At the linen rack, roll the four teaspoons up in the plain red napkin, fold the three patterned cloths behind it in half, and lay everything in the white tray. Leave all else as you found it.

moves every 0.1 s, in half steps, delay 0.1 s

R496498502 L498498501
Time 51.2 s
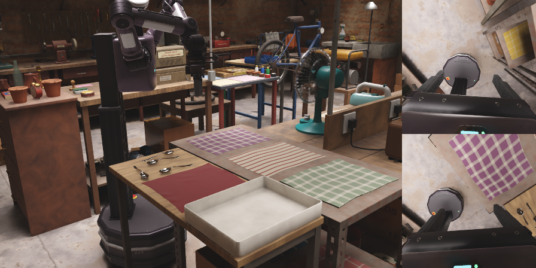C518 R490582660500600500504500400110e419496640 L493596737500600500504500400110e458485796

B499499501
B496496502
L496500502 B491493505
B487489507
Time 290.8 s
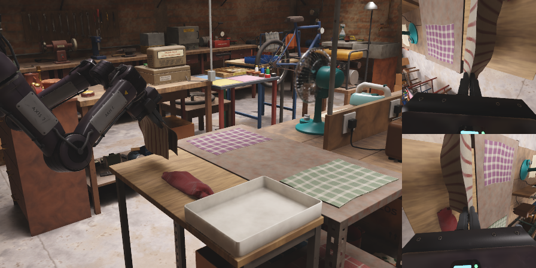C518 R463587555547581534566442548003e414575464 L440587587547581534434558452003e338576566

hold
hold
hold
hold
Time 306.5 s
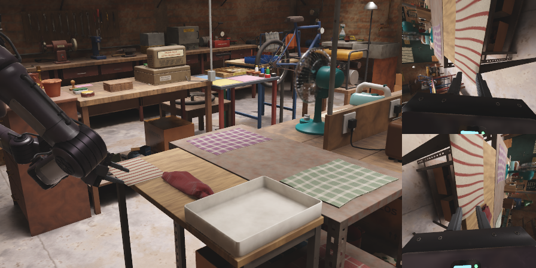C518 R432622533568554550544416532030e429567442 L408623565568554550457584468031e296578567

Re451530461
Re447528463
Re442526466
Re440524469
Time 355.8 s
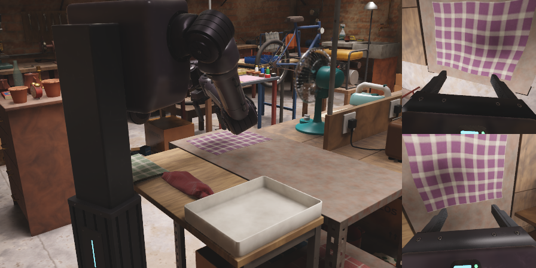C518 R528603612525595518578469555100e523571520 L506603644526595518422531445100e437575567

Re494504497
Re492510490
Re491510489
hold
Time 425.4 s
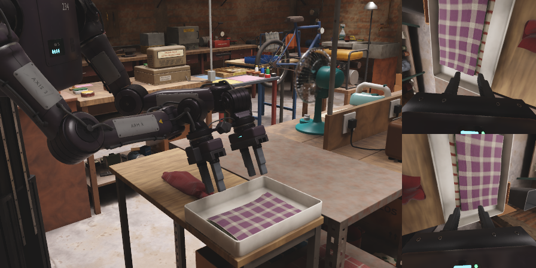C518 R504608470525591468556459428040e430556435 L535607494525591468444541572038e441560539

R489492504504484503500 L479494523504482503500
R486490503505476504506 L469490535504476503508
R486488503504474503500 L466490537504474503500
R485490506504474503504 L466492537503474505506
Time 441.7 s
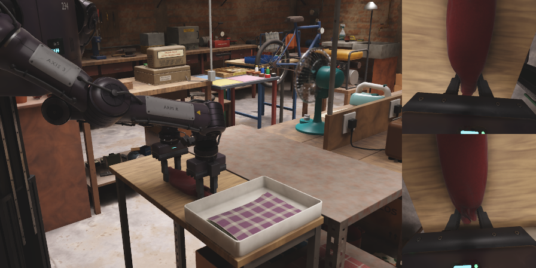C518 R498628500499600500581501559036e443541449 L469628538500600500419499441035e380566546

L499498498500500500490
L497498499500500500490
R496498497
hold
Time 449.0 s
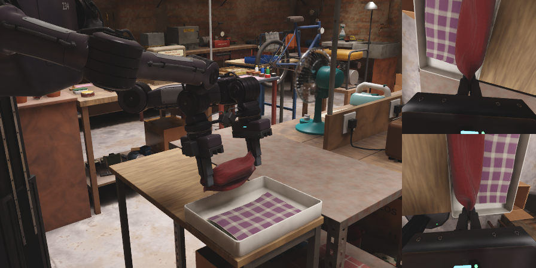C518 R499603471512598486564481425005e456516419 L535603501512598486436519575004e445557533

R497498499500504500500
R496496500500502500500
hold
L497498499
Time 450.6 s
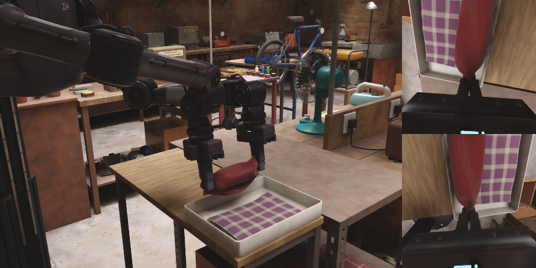C518 R499607471510599487560484422005e457514420 L536606499510599487440516578004e449554534

R499532498506504503500e503500510 L502530495505504504500
R499530498505502502500 L499528498506502503500
R496528500506502503500 L497528499506502503500
R496530500507500505500 L495530498506502503500
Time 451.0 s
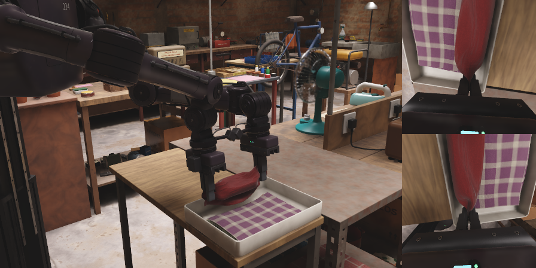C518 R499614470507599491559489420005e457514421 L537614498506599492441510580004e453551535

R496530500507500505500 L495528498506500503500
R496526502507500505500 L496526500507500505500
R496522502506500503500 L495522503507500505500
R495518503505502502500 L494516506
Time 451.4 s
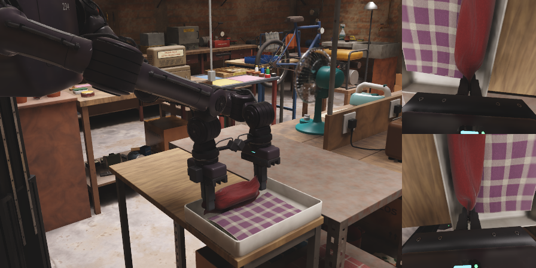C518 R499621471502600497559496420005e456518421 L537621498502600497441504581004e456547535

R495514503504502503500 L494510506504500503500
R493510504504500503500 L491508505
R494508506 L493506504
R494506506501500502500 L491506505503500501500
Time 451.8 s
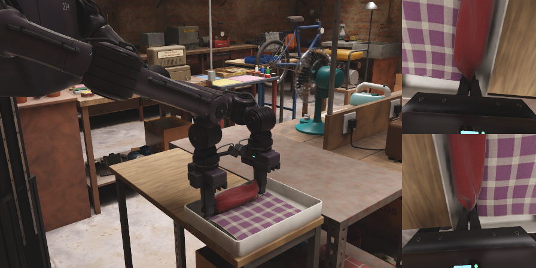C518 R498624471501600499559499419005e455520421 L536624499501600499441501581004e458546534

R494502506 L491502505
hold
hold
hold
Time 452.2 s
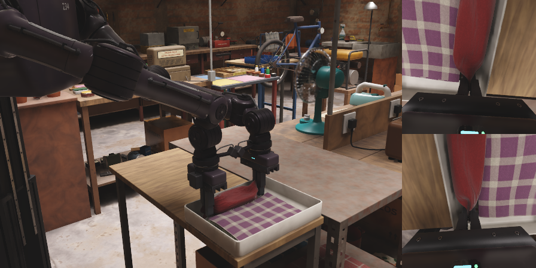C518 R498624472500600499559499419005e455521422 L536625500500600500441500581004e458546534

hold
hold
L495496503
hold
hold
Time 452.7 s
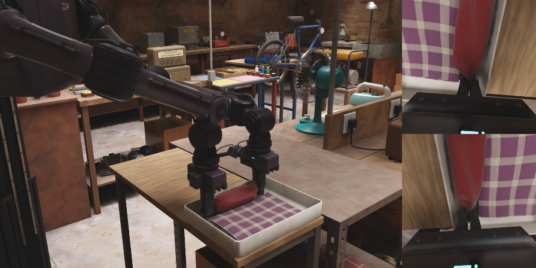C518 R498624472500600499559499419005e455521422 L536625500500600500441500581004e458546535

hold
R496502500502500499510 L496498500500500500510
R496500500502500499505 L496498500500500500506
hold
hold
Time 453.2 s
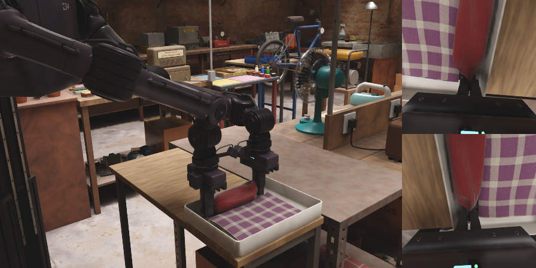C518 R498624472501600500559500419005e455521422 L536625500500600500441500580004e458546535

hold
R497500499500500500497
hold
R496498500500500500504 L496496500
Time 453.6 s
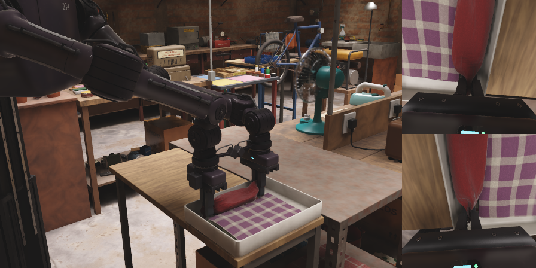C518 R498625472501600500559500419006e455521422 L536625500500600500441500580009e458546535

hold
hold
hold
R497500499500500500497
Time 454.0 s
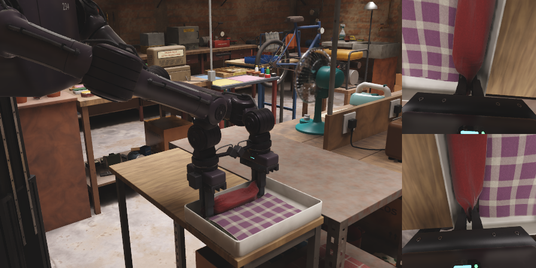C518 R498625472501600500559500419010e455521422 L536625500500600500441500581009e458546535

hold
hold
R497498499500500500509
hold
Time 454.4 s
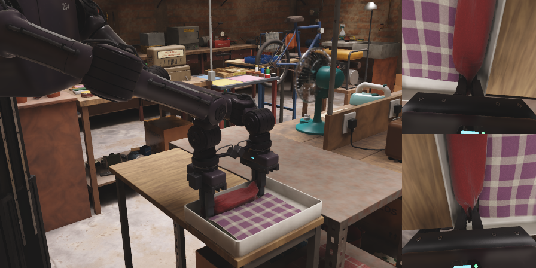C518 R498625472500600500559500419007e455521422 L536625500500600500441500581009e458546535

hold
hold
hold
hold
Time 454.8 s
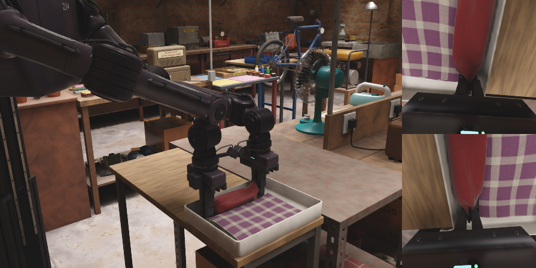C518 R498625472500600500559500419009e455521422 L536625500500600500441500581009e458546535

hold
hold
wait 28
R498498501500500500509 L496496500500500500509
hold
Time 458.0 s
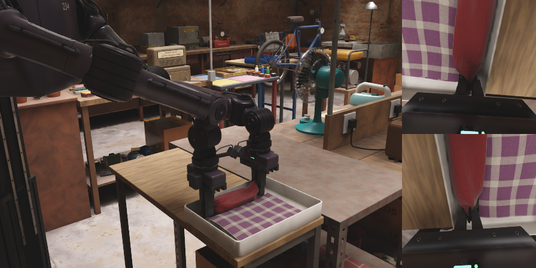C518 R498625472500600500559500419009e455521422 L536625500500600500441500581009e458546535

hold
hold
hold
hold
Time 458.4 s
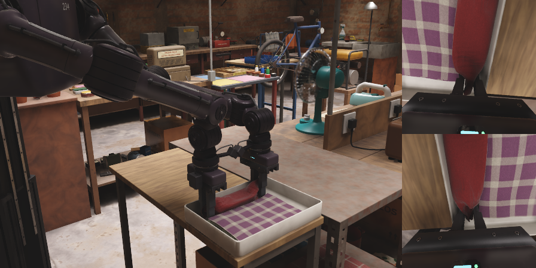C518 R498625472500600500559500419018e455521422 L536624500500600500441500580018e458546535

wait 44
R497496499500500500503 L496494500
R496492497 L496492500
R496488497500500500504 L497488499500500500504
R499484498 L497484499497500499500
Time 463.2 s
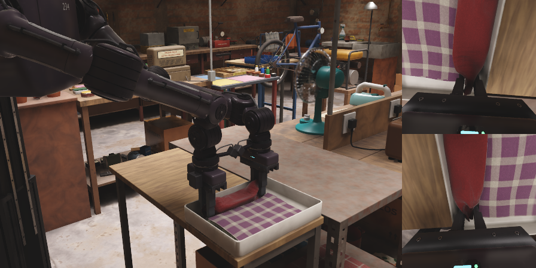C518 R498624472500600500559500419018e455521422 L536624500500600500441500581018e457546535

R501482497499500498506 L496480497497500499506
R499480498 L497480499499500498500
R498478496496500497503 L498476496499500498503
R500476496 L498476496496500497500
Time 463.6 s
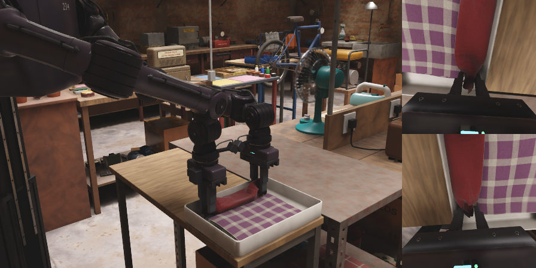C518 R498620472501600499559499419024e455519420 L536620500501600499441501581024e457547535

R501474497496500497503 L496474497494500497503
R500472496493498495500 L496472500494498497500
R498470496492498493503 L497468499493498495503e486510496
R500468496492498493500 L497466499492498493500
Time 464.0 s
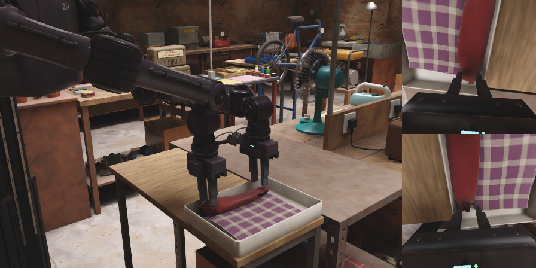C518 R499615471503600496559494420030e456516420 L536615499503600495440506580030e454549535

R500464496490498494503 L496464497491498491503
R500462496489496492500e511468512 L497462499489496492500
R501468497492496493500e510466510 L496468502490496494500
R499484498495498496500
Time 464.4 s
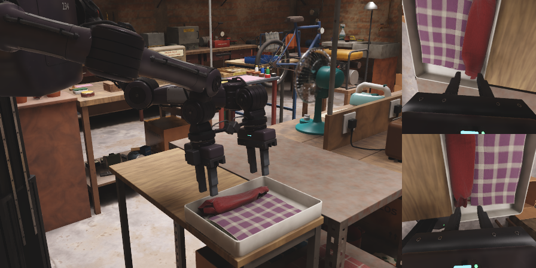C518 R499608470509599488561485422036e458511420 L536607499509599488439515578036e449554534

L497496499
L499498498
hold
R497498499
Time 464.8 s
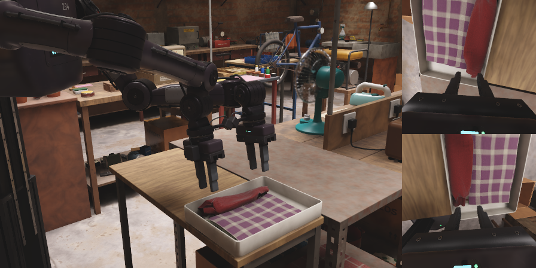C518 R499606470511598486561482423036e458509421 L536606499510598486439517577036e448554533

hold
R496496500
hold
hold
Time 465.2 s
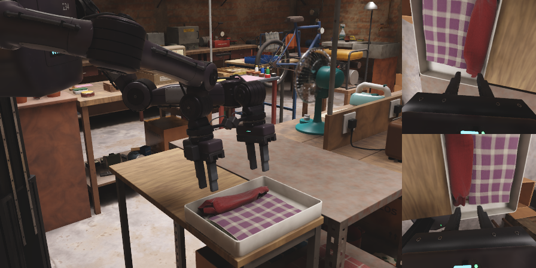C518 R499605470511598487561483423036e458509421 L536606499510598486439517577036e448554533

hold
B498500500
B490500500
B479500500
B467500500
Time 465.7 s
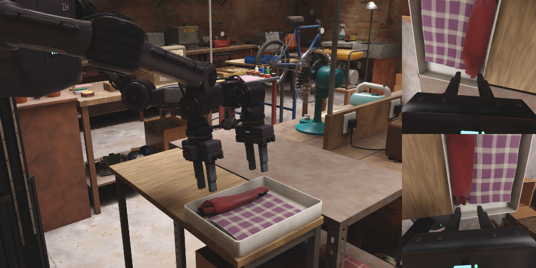C518 R497606470511599487561483423036e457509421 L534606500510599486439517577036e446554534

B457500500
B448500500
B442500500
B438500501
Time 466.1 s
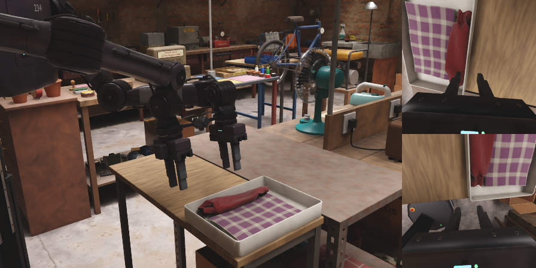C518 R476605474511598487561482423036e439509423 L513605503511598486439517577036e428555536

B437500501
B437500500
B440500500
B444500500
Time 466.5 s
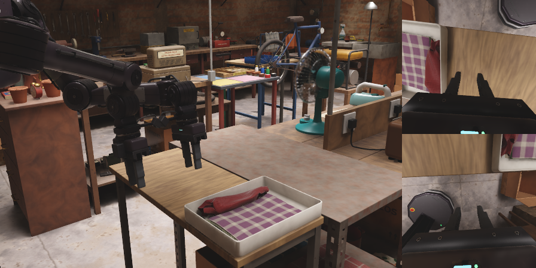C518 R448605478511598487561483423036e411509428 L485606508510598486439517577036e401555541

B450500500
B458500500
B469500500
B480500500
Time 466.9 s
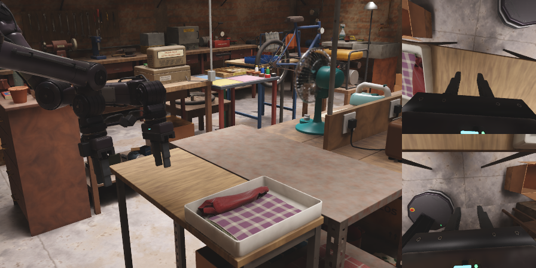C518 R427605482511598487561482423036e389509432 L464605511511598486439518577036e379554545

B491500500
hold
hold
hold
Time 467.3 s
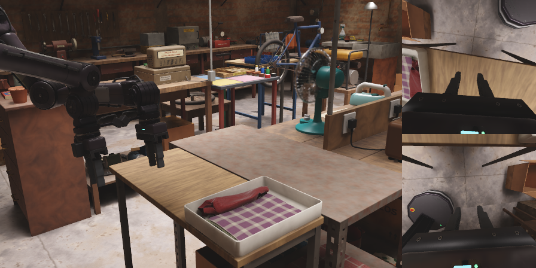C518 R425606482511598487561483423036e383509433 L462606511510598486439517577036e374554546

hold
hold
hold
hold
